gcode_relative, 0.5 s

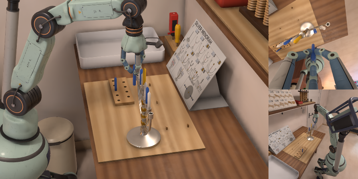R 380 -229 370, 0 0 -100, -84 -55 0, 6, tips 0 -12 146, 10 6 146, -9 5 147. Base. Camera 27 -1601 1201, 21 81 -54, 97 -25 0

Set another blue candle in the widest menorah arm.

G91 G1 X31.1 Y-83.9 Z-18.4 A0.1 B0.1 C-5.9 S0.0
